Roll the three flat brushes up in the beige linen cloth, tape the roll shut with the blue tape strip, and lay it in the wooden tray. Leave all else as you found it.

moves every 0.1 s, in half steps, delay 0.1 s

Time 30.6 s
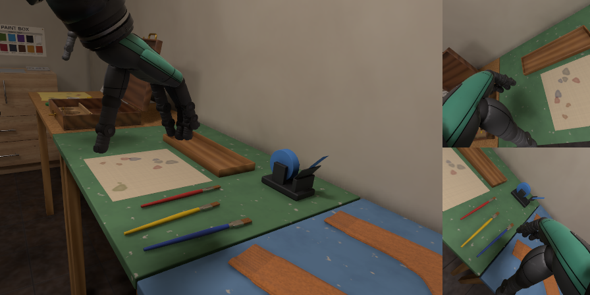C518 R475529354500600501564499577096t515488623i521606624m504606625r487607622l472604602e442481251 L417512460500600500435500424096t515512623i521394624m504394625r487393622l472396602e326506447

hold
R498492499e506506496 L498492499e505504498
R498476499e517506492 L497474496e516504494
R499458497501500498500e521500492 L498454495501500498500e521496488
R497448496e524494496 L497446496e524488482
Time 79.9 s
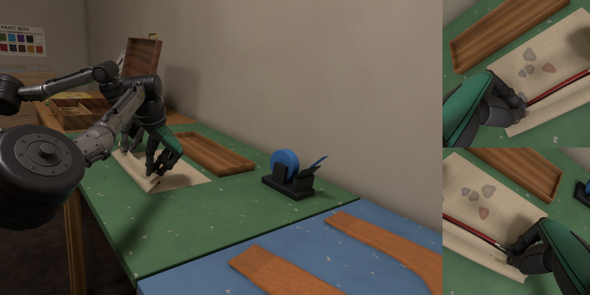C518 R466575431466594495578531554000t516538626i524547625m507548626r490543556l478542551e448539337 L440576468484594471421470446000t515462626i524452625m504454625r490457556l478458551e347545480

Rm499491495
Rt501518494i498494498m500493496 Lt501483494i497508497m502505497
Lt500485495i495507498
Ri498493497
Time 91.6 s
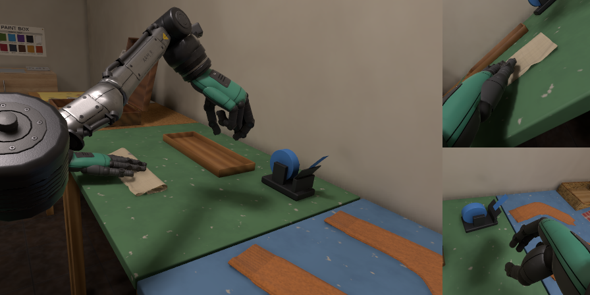C518 R508539407506594533597502477026t515526624i524567625m506567625r490540566l478539560e453528322 L438592431528594521424535446031t555396575i527355596m504345600r483355597l460377585e334564456

R569498499507534508500 L534504527t501500500e521494508
R568498501505534509500 L521502516t502501500i500502501e514496504
R566500500505532509500 L508498506t499500500i500502500m500500499
R565500497507532508500 L500480500m500500499
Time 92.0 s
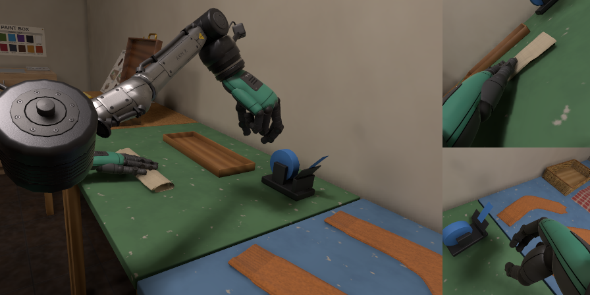C518 R523539407507593536588511454026t515526624i524567625m506567625r490540566l478539560e455526333 L444593435528594521424535446030t557396574i527356597m504347603r483355597l460377585e339562458

R568502497507532508500 L498464499t499500500i500501498
R568504497507532508500 L498470499i500499500
R561506498506532507500 Li500501502
R538504500503520504500 Li500501502
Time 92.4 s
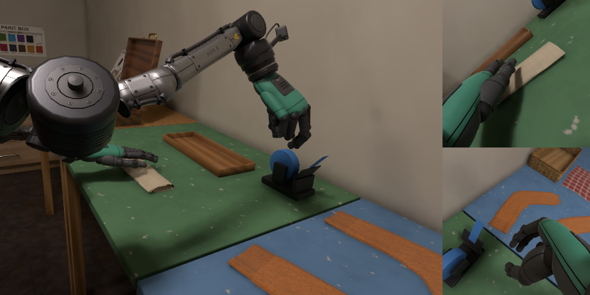C518 R538540406509592539573520435026t515526624i524567625m506567625r490540566l478539560e458520345 L444588435528594521424535446030t555396574i527356596m504347602r483355597l460377585e339562458

Li500499500
R501498498 Li500499499
R499498497501500498500
hold
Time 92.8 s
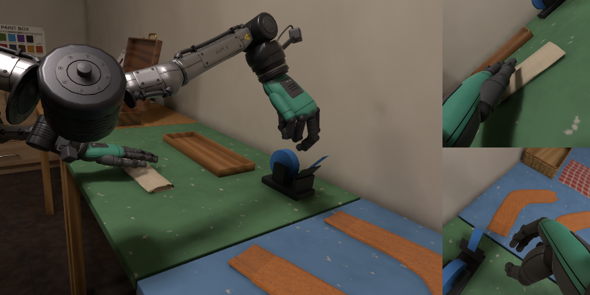C518 R541540406510592539569521431026t515526624i524567625m506567625r490540566l478539560e458517350 L444588435528594521424534445029t555396574i527357597m504347602r483355597l460377585e339562458

R506500501502502501500 L497500496
R529504500503514504500 L476498480500498500500
R549506499506524507500 L455498464
R534504498505518504500 L466512473500498500500
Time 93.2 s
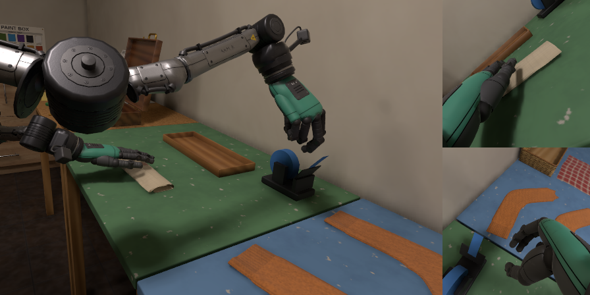C518 R545541406511591540564524427026t515526624i524567625m506567625r490540566l478539560e458515352 L440587432528594521424534445029t555396574i527357597m504347602r483355597l460377585e338563457

R512500499 L488528492e491502500
L502528501
L508516506
L523506517
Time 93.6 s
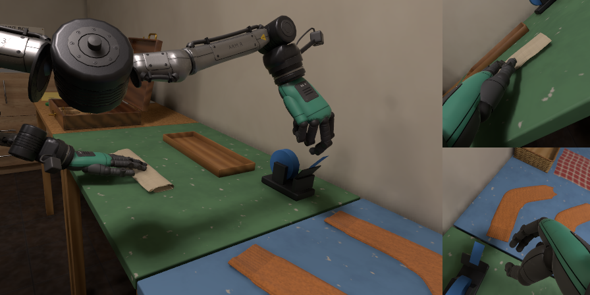C518 R549542406512591541560526424026t515526624i524567625m506567625r490540566l478539560e458509358 L438592430527594521424534444030t555396574i527356596m504347601r483355597l460377585e336563456

L536506528m500500501
L542506533i500501502
L540506532
L527504522m500503504
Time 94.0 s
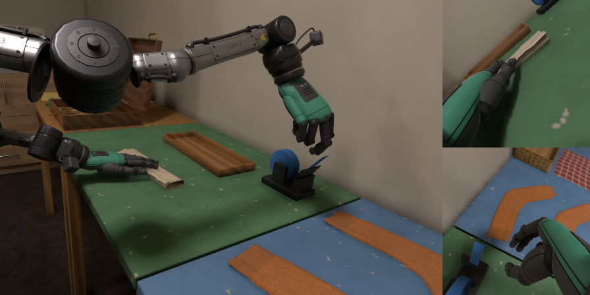C518 R548542406512591540560526424026t515526624i524567625m506567625r490540566l478539560e458509358 L446593436528594522425535445031t555396574i527356596m504344599r482354596l460377585e339563457

L510500507497500501500i500502503m500503504r500502502
L500482500i500503504r500502502e507496508
L498466499i500504504m501503503
L500472500i501500500m501500500
